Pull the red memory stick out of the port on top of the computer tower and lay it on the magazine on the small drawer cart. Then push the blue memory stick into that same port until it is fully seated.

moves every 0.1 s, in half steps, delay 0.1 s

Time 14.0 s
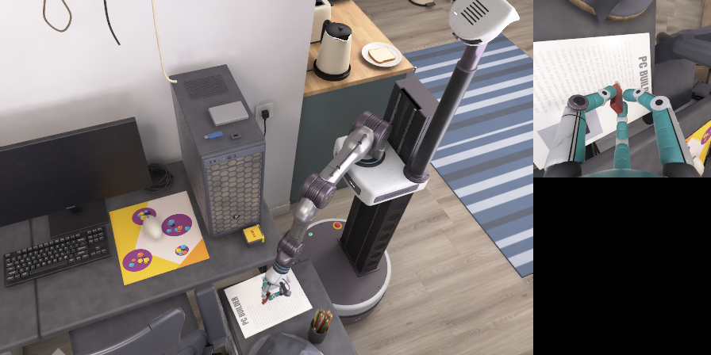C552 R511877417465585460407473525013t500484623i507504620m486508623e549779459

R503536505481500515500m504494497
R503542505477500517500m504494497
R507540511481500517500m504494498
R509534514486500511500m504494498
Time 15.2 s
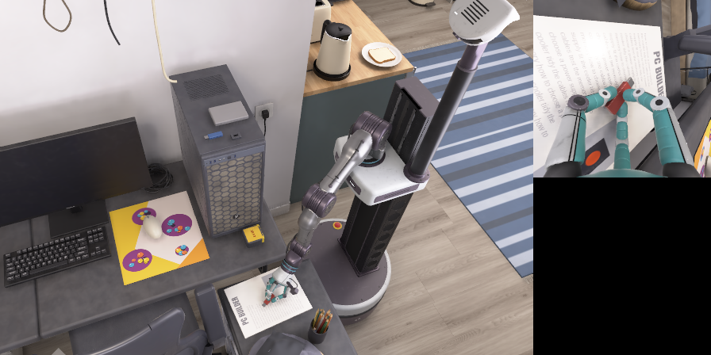C552 R515891422453570446412464531013t500485622i507504620m486508623e552796464

Rm504494498
R501506506m504494498
R504510507m504494498
R507514511m504494498
R498500502500500500500m504494498
R498498500502500498500
hold
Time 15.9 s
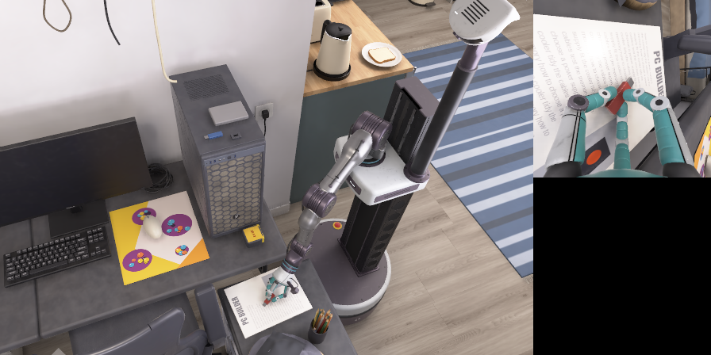C552 R515891422453570446412464531013t500485623i507504620m486508623e552797464

hold
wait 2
R498498502502500500500t500503499m505497498
Rt500501500m501499500
R500496500502500500500t500499500i501501500m499501500
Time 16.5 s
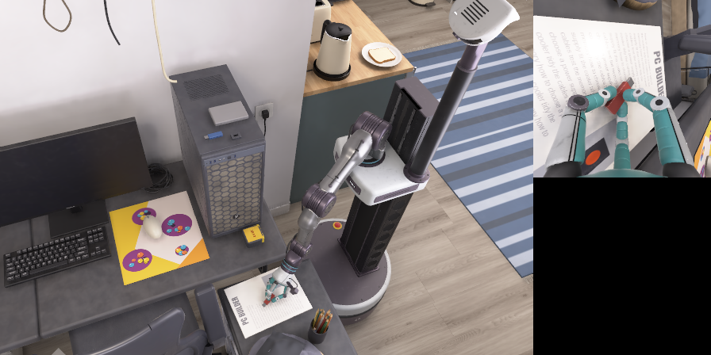C552 R515891422453571447412465530013t500484623i507504620m486508623e552796463

R500496502t500497500i503502500m497502500
R500492502503500497500t500495500i507504501m495503500
R498486502505500497500t500493500i509505502m494503500
R498472500509500494500t500495500i509505502m496502500
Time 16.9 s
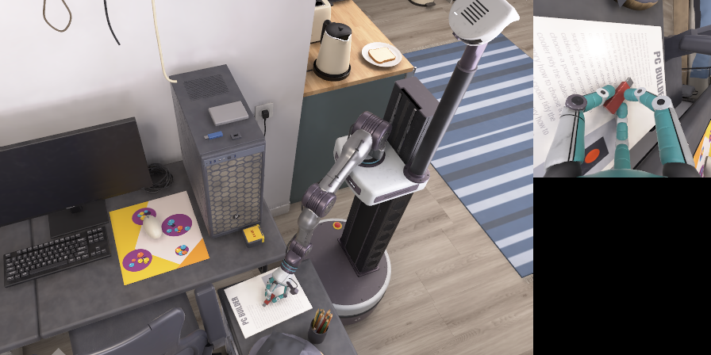C552 R515890421455572448411465530022t500481623i511506621m482510623e552793462

R498466500510500492500i507504502
R498474500508500492500
hold
hold
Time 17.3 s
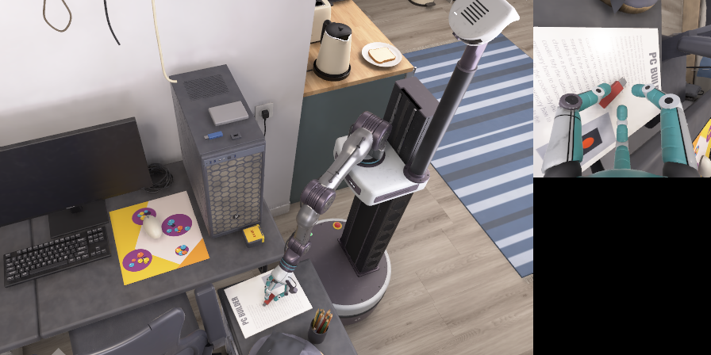C552 R515885421458577452409468528032t500477623i519511623m480512623e550787461

hold
R498494502
R498486502e500488500
R500474502e500476500
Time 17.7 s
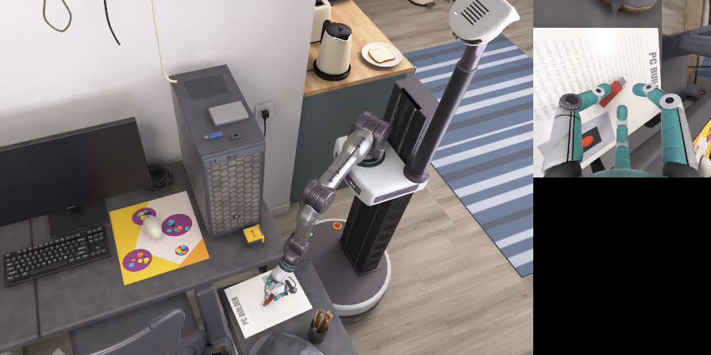C552 R515885421458577452409468527033t500477623i519511623m480512623e550786461

R500460502e500464500
R501450504e500452500
R499442504e498444498
R498448502e498450500
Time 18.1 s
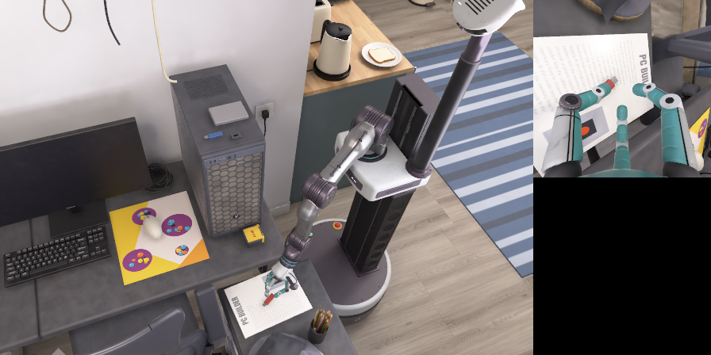C552 R515876421458577452409468527033t500477623i519511623m480512623e550779460

R498450502e500452500
R501454504e500456500
R501452504e500454500
R499454504e500456500
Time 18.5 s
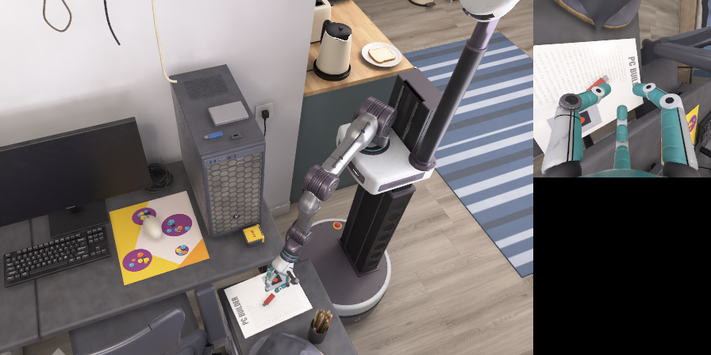C552 R515866421458577452409468527033t500477623i519511623m480512623e550768460

R498454502e500456500
R498458502e500462500
R500460502e500462500
R499460504e500462500
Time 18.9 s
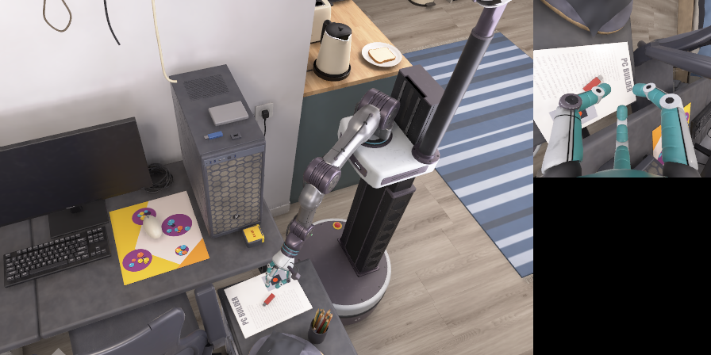C552 R515857421458577452409468527033t500477623i519511623m480512623e550758460

R499460504e500464500
R498458502e500462502
R500458502e502462502
R501462504e503466503
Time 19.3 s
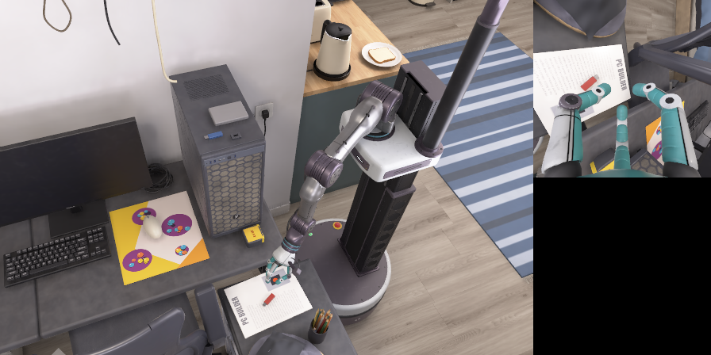C552 R515849421458577452409468527033t500477623i519511623m480512623e550752460

R501472504e503476503
hold
hold
hold
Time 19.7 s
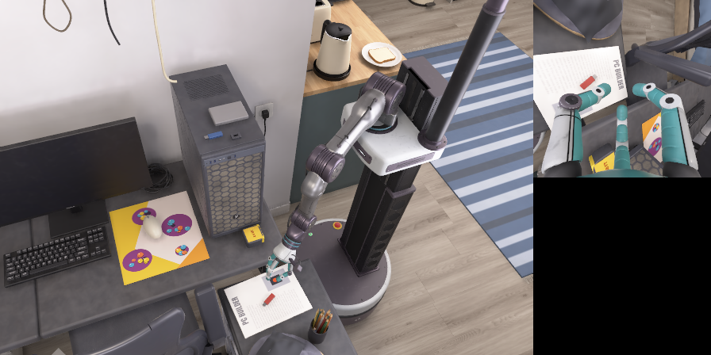C552 R515845421458577452409468527033t500477623i519511623m480512623e550747461

hold
hold
R496480509
R493460516502502500500
R489432525503506497500
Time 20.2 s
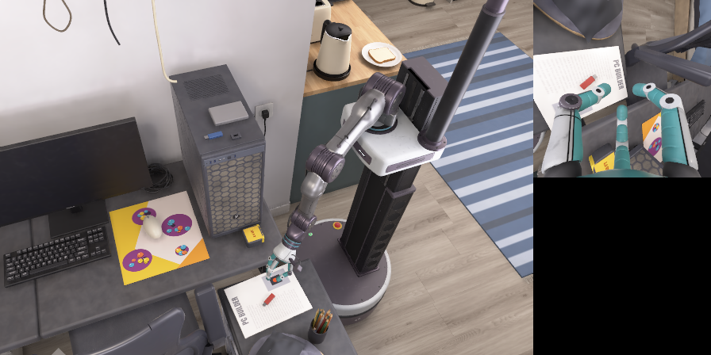C552 R515844421458577452409468527033t500477623i519511623m480512623e550745461

R485412532503508495500
R482396537505508495500
R480390539505508495500
R479386542505510495500
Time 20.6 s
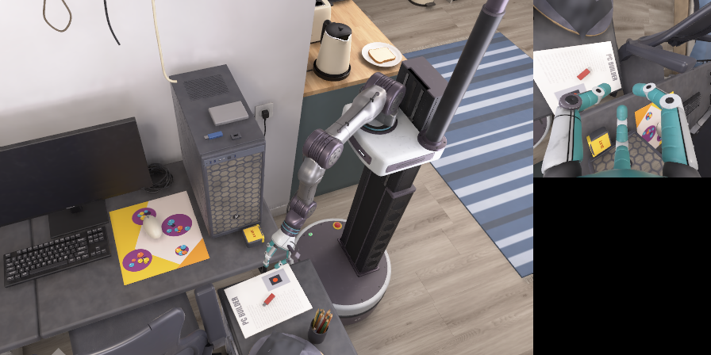C552 R512825427458580457410470531033t500477623i519511623m480512623e545721462

R479386544505510495500
R479386544507510494500
R479386542507510494500
R479386542505510493500
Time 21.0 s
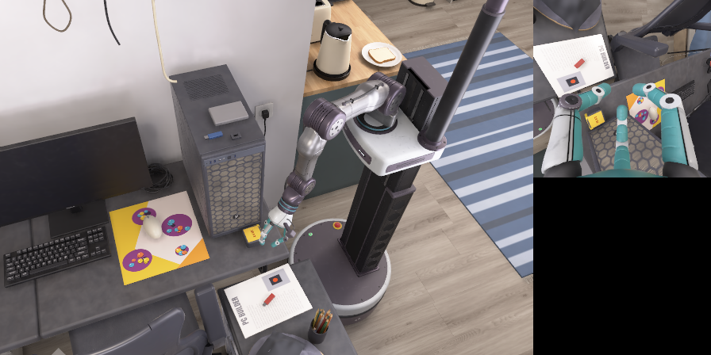C552 R509806434458582462411471535033t500477623i519511623m480512623e545704466

R479386544505510493500
R479386544505510493500
R479386544505510493500
R477386544505510493500
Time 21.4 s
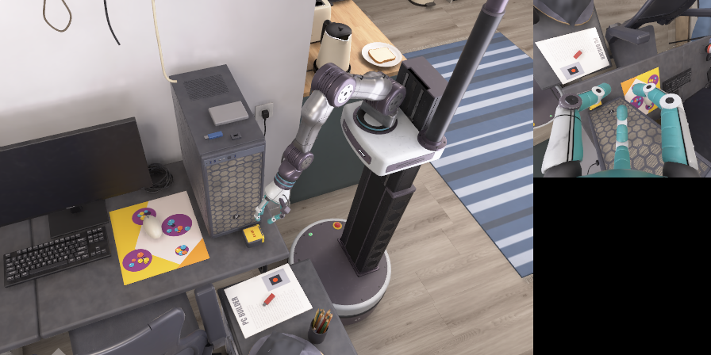C552 R505783442459585468413474541033t500477623i519511623m480512623e549683476

R477388544505510493500
R476388548505512495500
R473392553503514495500
R467400565501518496500
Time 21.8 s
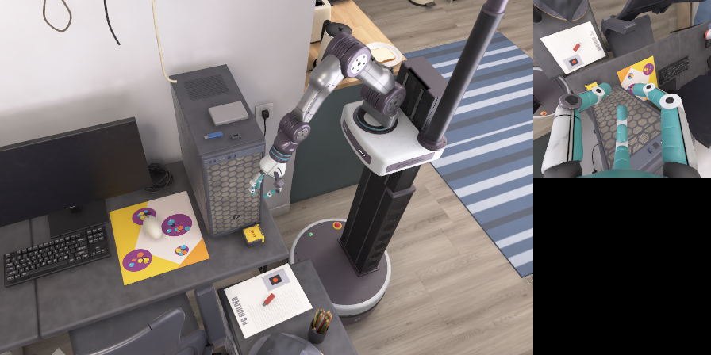C552 R502761450461588473415476546033t500477623i519511623m480512623e557669487

R462410576502520498500
R457428590500524500500
R451446599499526504500
R447470608497528507500
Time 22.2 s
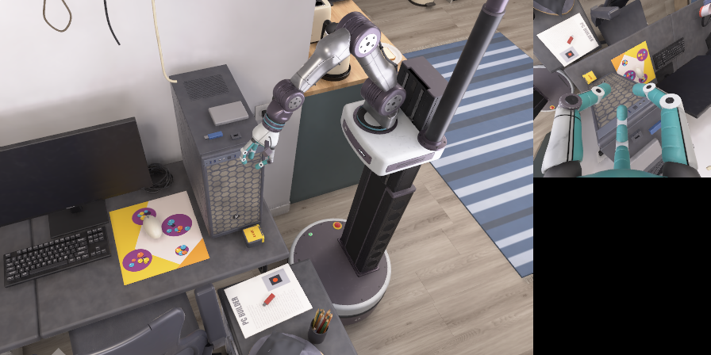C552 R495743464459589479421477557033t500477623i519511623m480512623e562662497

R446486613498530509500
R444498615496530511500
R444504613497530513500
R445516601497526515500
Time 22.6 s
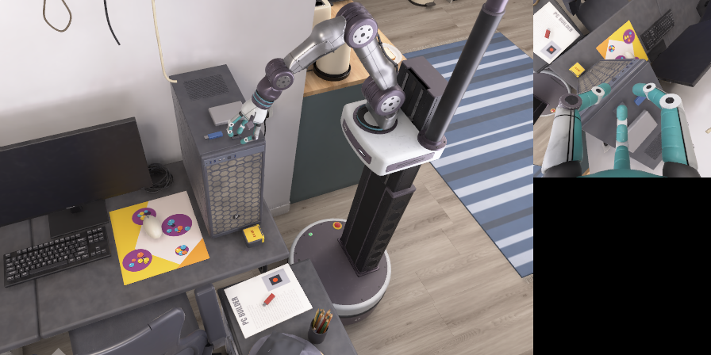C552 R485739484451586486436474572033t500477623i519511623m480512623e561661505

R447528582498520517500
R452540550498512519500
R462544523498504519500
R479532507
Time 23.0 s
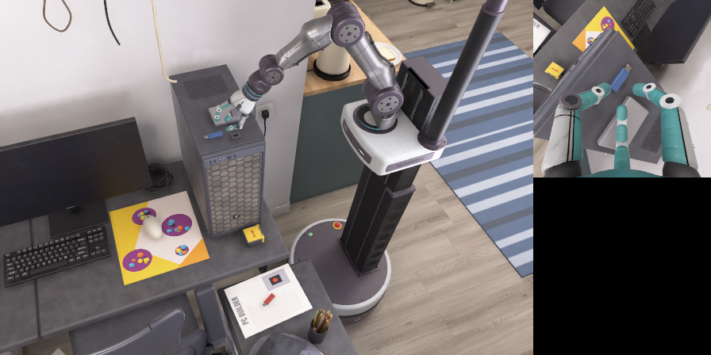C552 R475744499440580492449470581033t500477623i519511623m480512623e554665509

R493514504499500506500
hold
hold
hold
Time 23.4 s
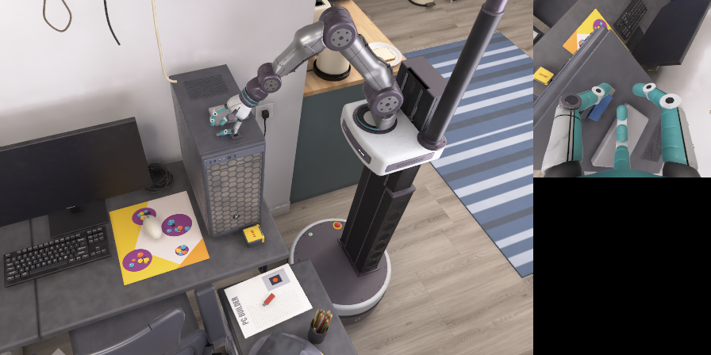C552 R471748499436576492452468581033t500477623i519511623m480512623e551667509

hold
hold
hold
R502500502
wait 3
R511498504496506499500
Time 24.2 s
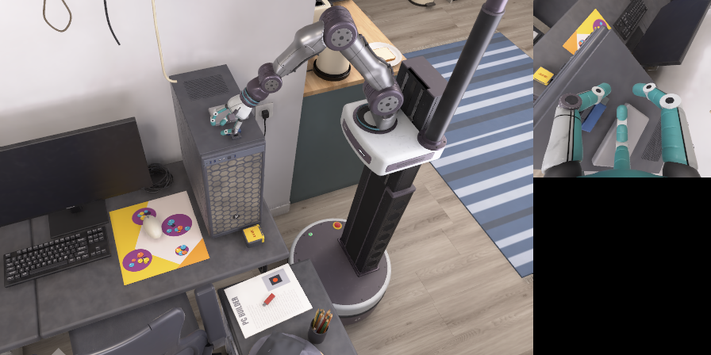C552 R472748500436576492452467581033t500477623i519511623m480512623e551667509

R520498506491512496500
R531498509485518495500
R538498512482524494500
R544496513480526492500
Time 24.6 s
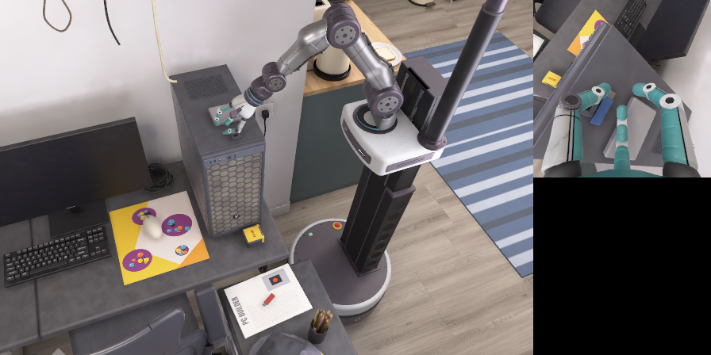C552 R477748501437577493461477589033t500477623i519511623m480512623e554665509

R544496513480528492500
R542498513480528492500
R538504512480528492500
R527512510482526494500
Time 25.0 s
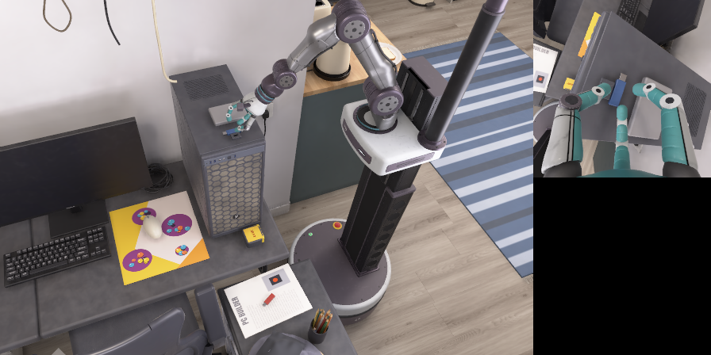C552 R485747502439579493476490597033t500477623i519511623m480512623e559662510

R514518507484522493500
R503522503488516494500
R497524503491512496500
R497516503
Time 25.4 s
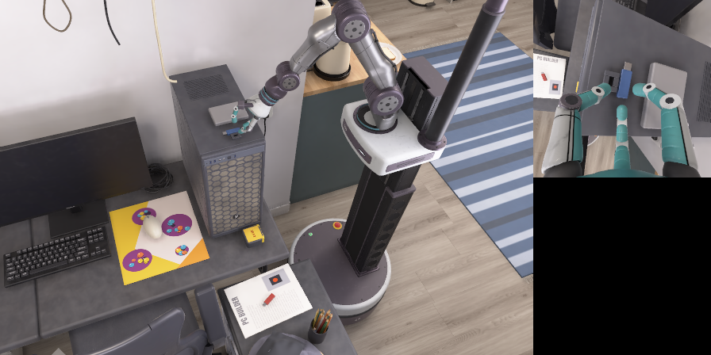C552 R487751503441581494490500599033t500477623i519511623m480512623e559662510

R498506502498504498500
hold
R500500502500500500500
hold
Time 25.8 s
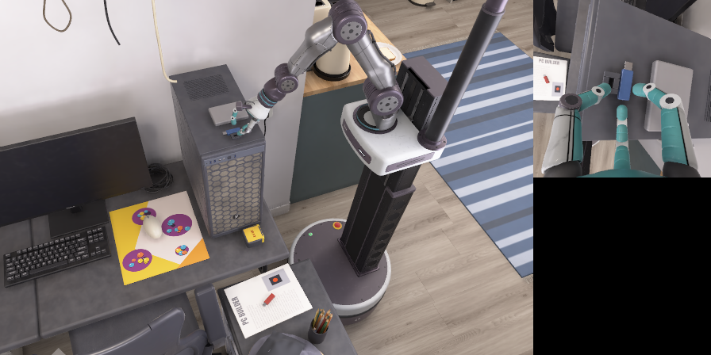C552 R487753503442581494492502600033t500477623i519511623m480512623e557663510

hold
R494500499
R485500497
R478500493
R474500492
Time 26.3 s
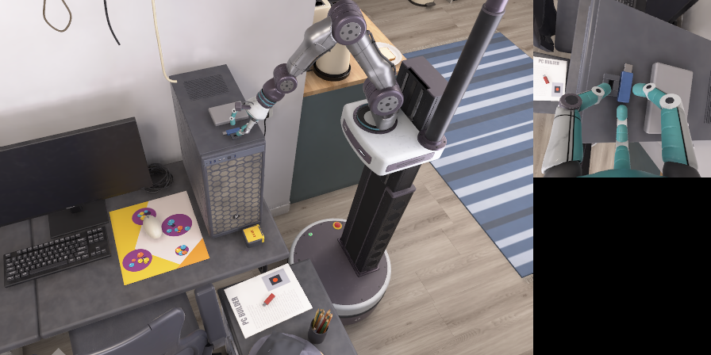C552 R486753503442581494492502600033t500477623i519511623m480512623e556664510

R472498492498500500500
R472498492
R474498492
R474500492
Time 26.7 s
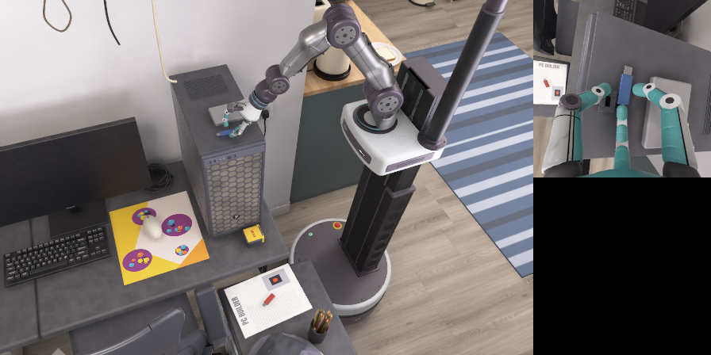C552 R479753500442581493492503600033t500477623i519511623m480512623e552666509

R474500492
R475500491
R482498494500498502500
R491496496500496502500
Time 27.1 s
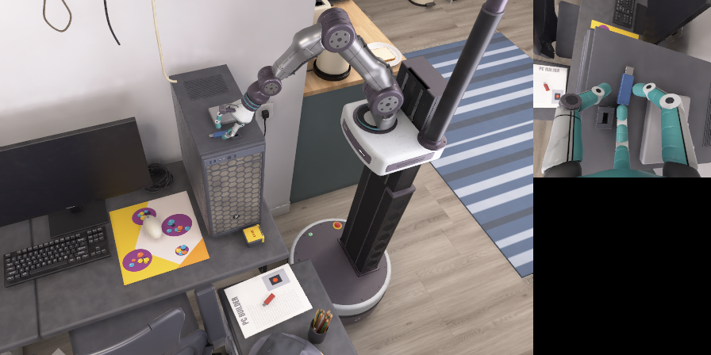C552 R474753499442581492492503600033t500477623i519511623m480512623e550668508

R502492500505492503500
R507488503509488502500
R509484502513480505500
R504484501518472508500
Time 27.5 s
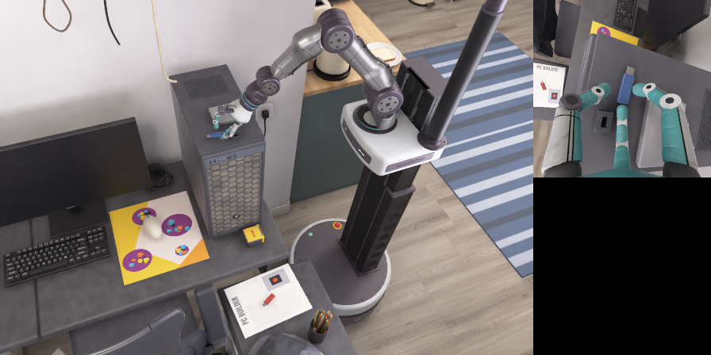C552 R474751498441581492485499599033t500477623i519511623m480512623e551668508

R502486502523468509500
R503488503525468509500
R501492506525468509500
R500496508525470509500
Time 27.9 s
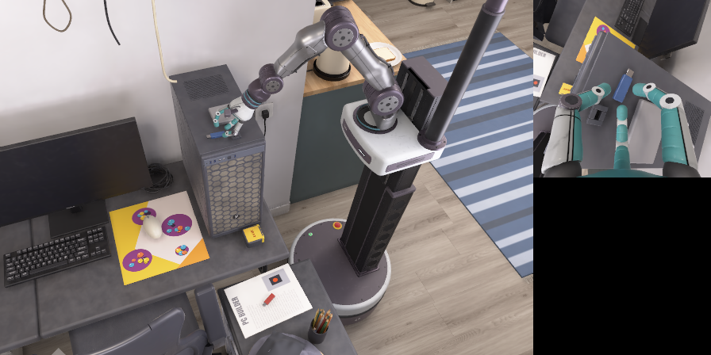C552 R474749498439579492467484593033t500477623i519511623m480512623e552666508

R500498508522474505500
R499498506515482505500
R499500504509490502500
hold
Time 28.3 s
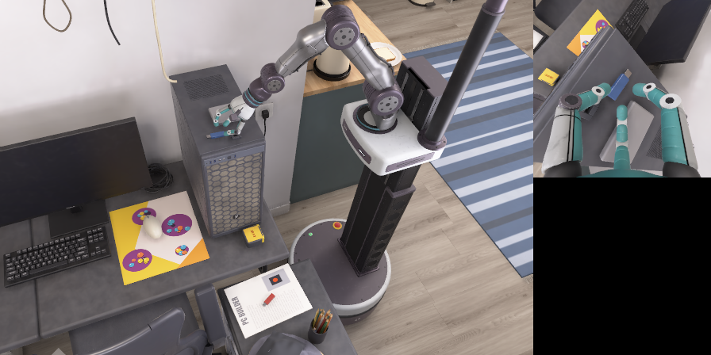C552 R474748499436577492451468581033t500477623i519511623m480512623e552666509

hold
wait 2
R498500502
R496502501
R494506501
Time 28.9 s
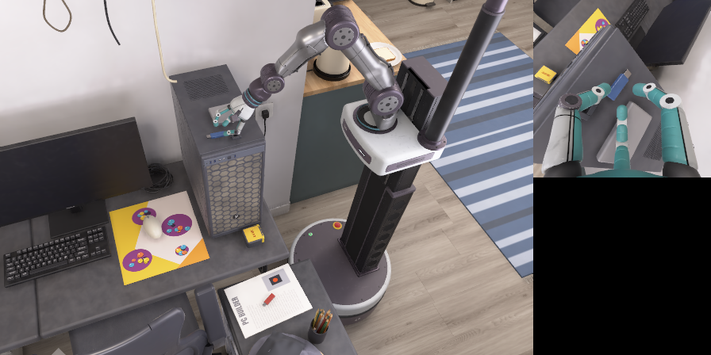C552 R474748499437577492451468581033t500477623i519511623m480512623e552667509

R492508502
R492508502
R492506502
R492506500
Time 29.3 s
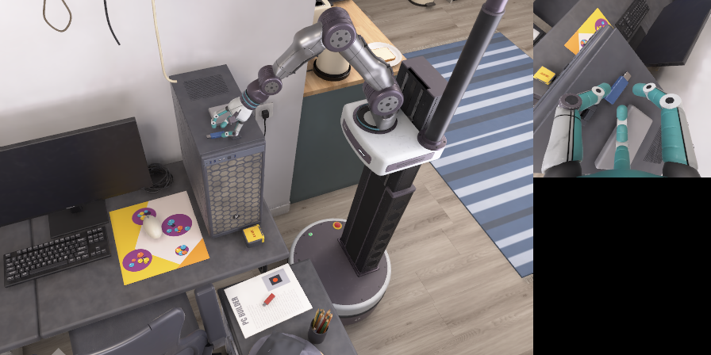C552 R472750499437577492451468581033t500477623i519511623m480512623e550668508

R492506502
R492508502
R492508502
R494508501
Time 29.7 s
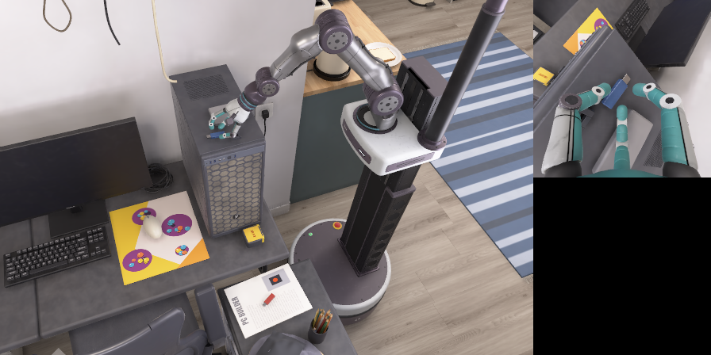C552 R470752499437577492451468581033t500477623i519511623m480512623e548670508

R496508501
R496510501
R496510501
R498508502498500502500
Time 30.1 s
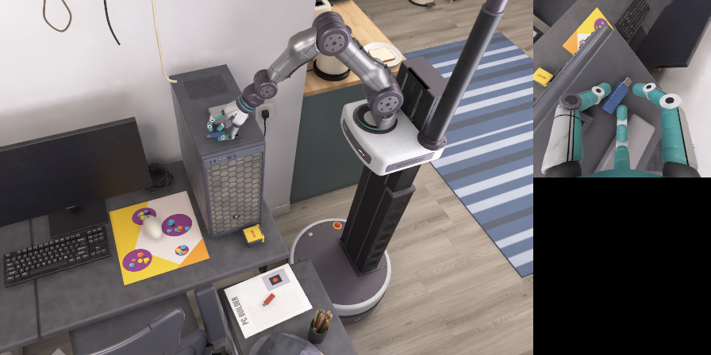C552 R469754498437577492451468581033t500477623i519511623m480512623e547671508

R500506502
R503508503
R500498502
R501498504
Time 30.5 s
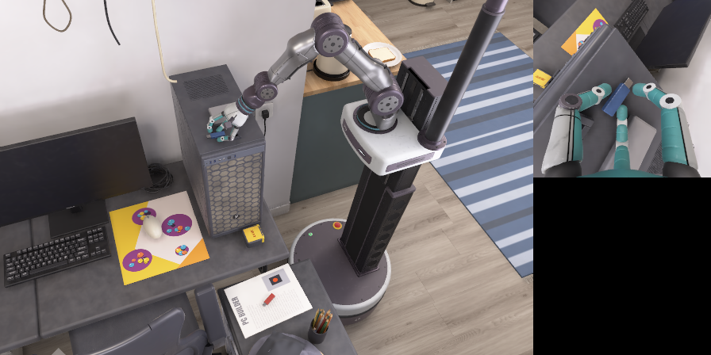C552 R469754498436576492451468581032t500478623i519511623m480511623e546671508

hold
R501500504500500500500
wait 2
Rt500505500i496498500m505497500
R500500502
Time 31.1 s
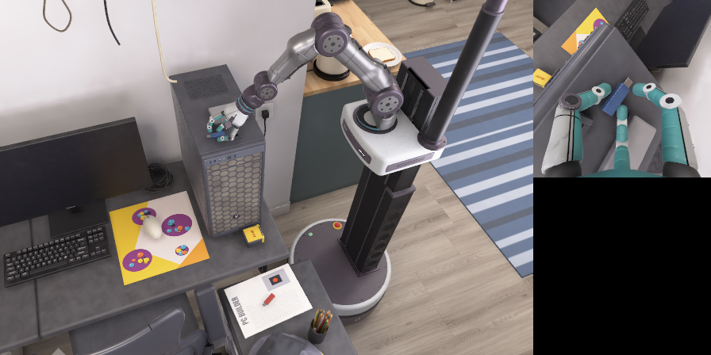C552 R469754499436576492451468581031t500478623i519511623m480511623e546671508

Rt500505500
Rt500505500i496498500m505497500
R502500502t500504500i496498500
Rt500502499i497498499m504498498
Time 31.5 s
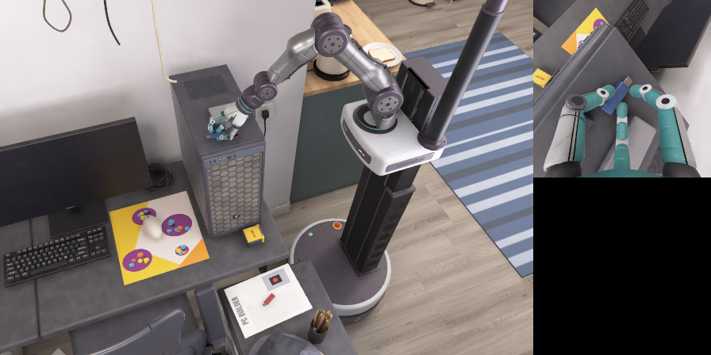C552 R469754498436576492451468581021t500483623i515509623m485509624e546671508

Rt500504498i495497498m506496497
R500500502
R500502502t500506498i496497498m507496497
hold
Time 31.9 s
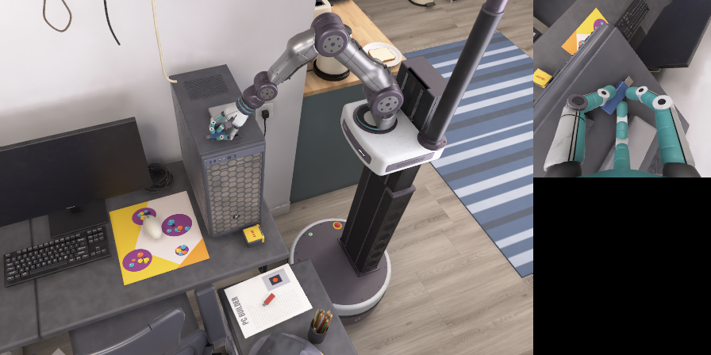C552 R469755498436576492451468581016t500484623i510506621m486508623e546671508

R501502504
R501502504
hold
R500502502
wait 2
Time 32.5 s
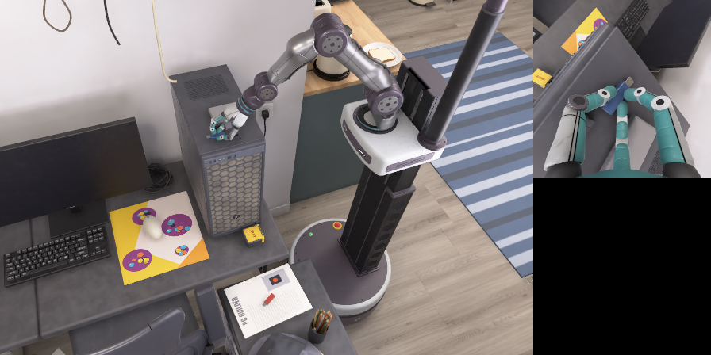C552 R469755498436576492451468581014t500484623i509505620m486508623e546672508

R502488502498500502500
R506476501500500508500
R520476498499498515500
R532486495498496517500
R538496494498496517500
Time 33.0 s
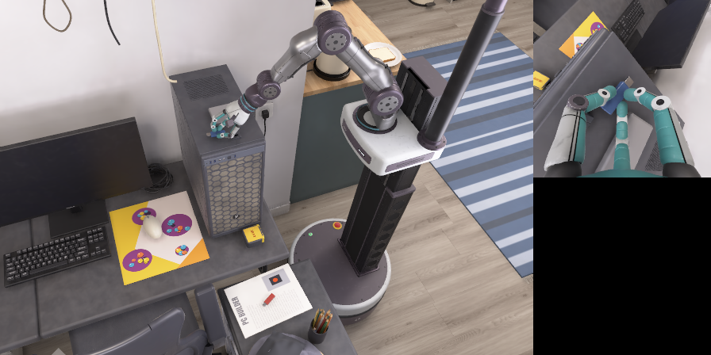C552 R470752498432573491452466581014t500484623i509505620m486508623e549669508

R535504492498496517500
R521512495
R508518500499500504500
R502520502
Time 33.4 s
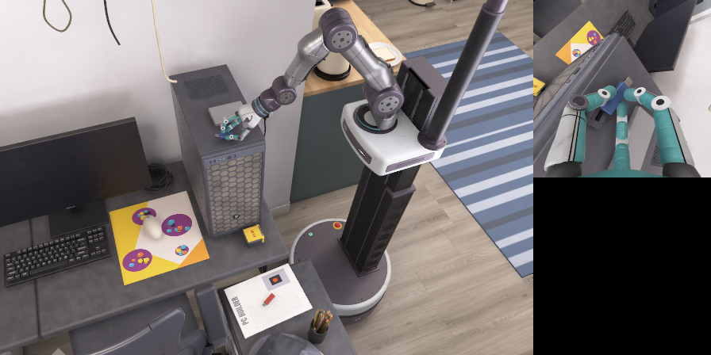C552 R477752496425565488454461580014t500484623i508505620m486508623e551668507

R500516502
hold
R500508502m505497498
hold
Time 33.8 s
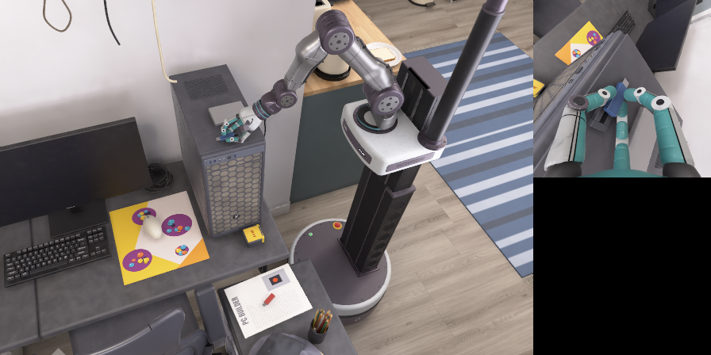C552 R477754496424564488455461580014t500484623i508505620m487508623e549669507

hold
R500492502494506493500
R500480502489512486500
R500472502483518481500
R502472500481522478500
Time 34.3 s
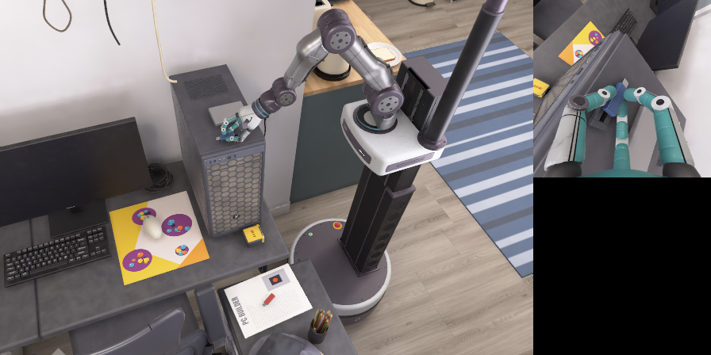C552 R477753496427567489456466583014t500484623i508505620m486508623e551668507

R506478499480526474500
R508484498480526474500
R508488498482528473500
R508490498482528475500
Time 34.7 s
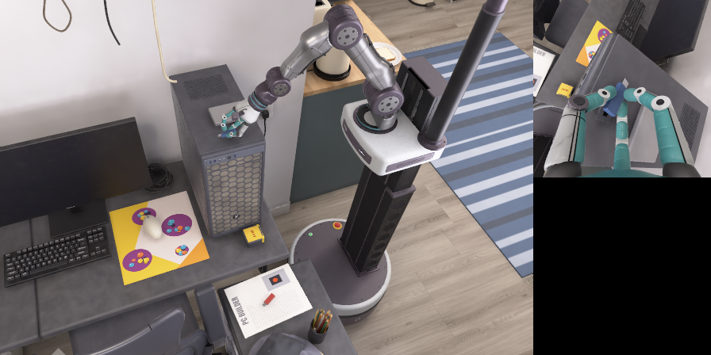C552 R478748496439578490469488594014t500484623i508505620m486508623e554665508

R507492496484528475500
R507492496484528475500
R508494498486530474500
R508496498486532474500
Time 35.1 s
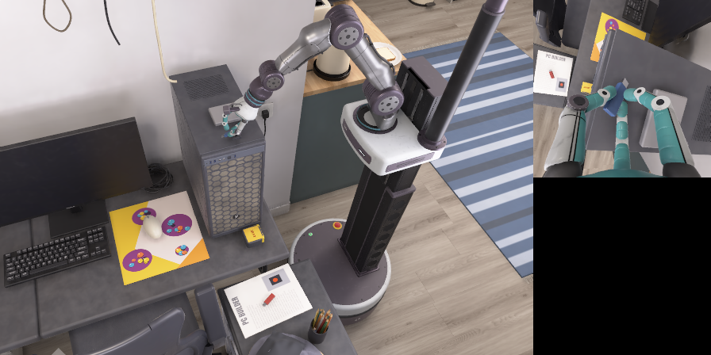C552 R480747495450586491485501599014t500484623i508505620m486508623e554665507

R508496498488532474500
R508498498490532476500
R508498498492532475500
R508500498492532475500
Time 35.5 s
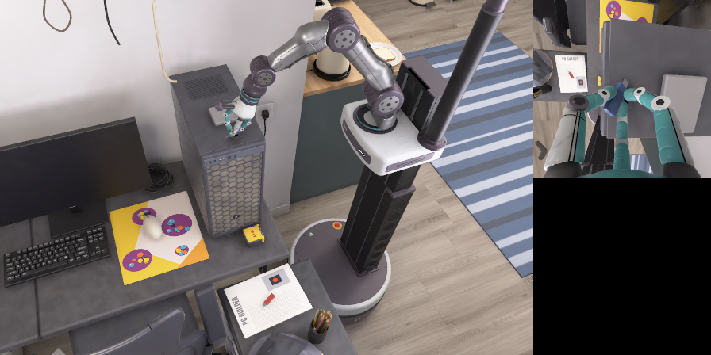C552 R482747494466594494512511599014t500484623i508505620m486508623e551668506

R508502498495534477500
R510502498495534477500
R510502498497534478500
R510502498499534478500
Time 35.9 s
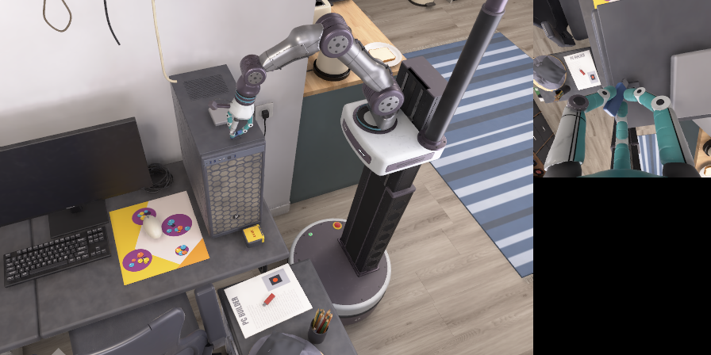C552 R483747493479598496533511594014t500484623i508505620m486508623e548670505

R508502498499534478500
R507502496501532479500
R506502499502524483500
R506500501501518487500
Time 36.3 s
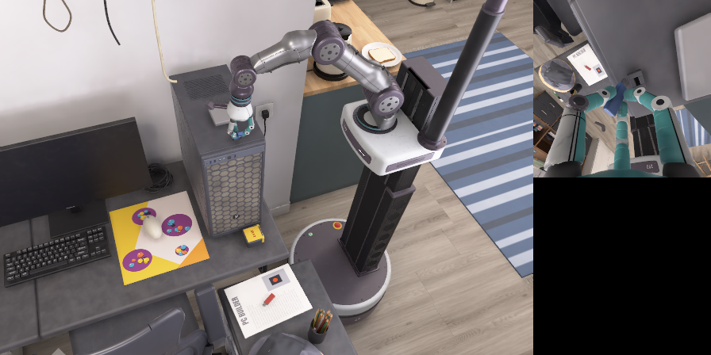C552 R486748492495600499558503582014t500484623i508505620m486508623e542676503

hold
hold
R502500502500500500500
hold
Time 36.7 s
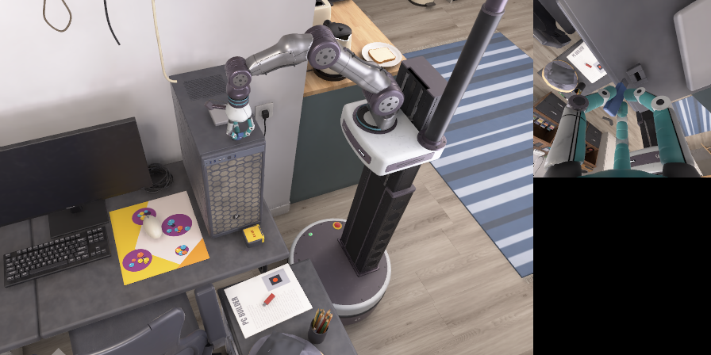C552 R486748492499600500562501578014t500484623i508505620m486508623e541677503

hold
R501498504m505496498
hold
Rm505496498
Rm505495497
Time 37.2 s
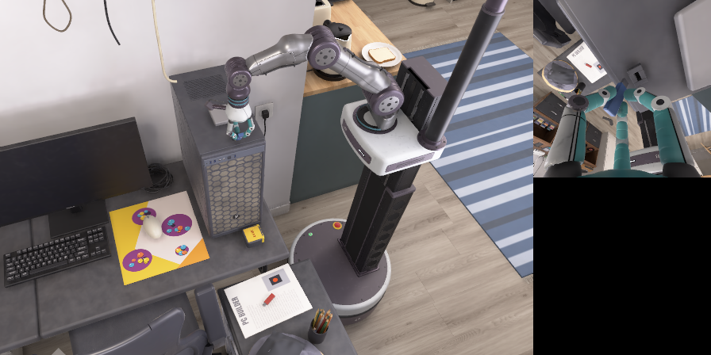C552 R486748492499600500562500578014t500484623i508505620m486508623e541678503

R502504508m506495497
R503510514m506495497
R501512520500500498500m505495498
R497508521m505495498
